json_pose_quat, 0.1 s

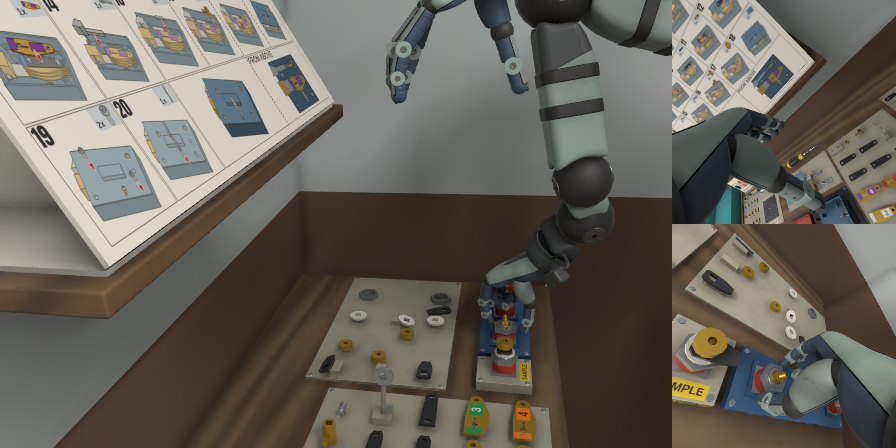R 392 -271 844, 0 0 -100, 83 -55 0, 24, tips 13 14 104, 12 64 105, 6 37 62, -8 34 55. L 487 21 1233, 0 0 -100, -100 0 0, 81, tips 13 10 103, 18 -89 104, 3 -89 105, -11 -90 102. Base. Camera 536 585 1320, 10 -93 -34, -99 -9 -6
{"right": {"position": [0.392, -0.271, 0.844], "rotation": [0.002, -0.881, -0.473, 0.001], "gripper": 0.024, "thumb": [0.013, 0.014, 0.104], "index": [0.012, 0.064, 0.105], "middle": [0.006, 0.037, 0.062], "ring": [-0.008, 0.034, 0.055]}, "left": {"position": [0.487, 0.021, 1.233], "rotation": [0.000, 0.707, -0.707, -0.001], "gripper": 0.081, "thumb": [0.013, 0.010, 0.103], "index": [0.018, -0.089, 0.104], "middle": [0.003, -0.089, 0.105], "ring": [-0.011, -0.090, 0.102]}, "base": [0.000, 0.000, 0.000]}

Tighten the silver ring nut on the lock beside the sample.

{"right": {"position": [0.392, -0.272, 0.843], "rotation": [0.002, -0.824, -0.566, 0.002]}, "left": {"rotation": [0.000, 0.707, -0.707, -0.002]}}
